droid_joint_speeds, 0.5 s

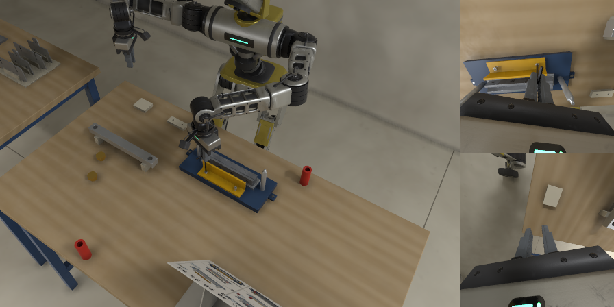R joints 106 88 -81 125 -75 110 -70, 299 -361 171, 0 0 -100, 94 34 0, 20. L joints 101 16 -97 64 101 -91 -158, 546 86 118, 0 0 -100, -43 -90 0, 4. Torso joints 361. Base. Camera 1251 502 1119, -58 -27 -77, -43 90 1

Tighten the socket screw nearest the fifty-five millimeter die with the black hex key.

[0.00, 0.00, 0.00, 0.00, 0.00, 0.00, 0.00, 0.81, 0.08, -0.01, -0.15, 0.00, 0.13, 0.08, 2.00, 1.00, 0.001, 0.000, 0.000, 0.000]
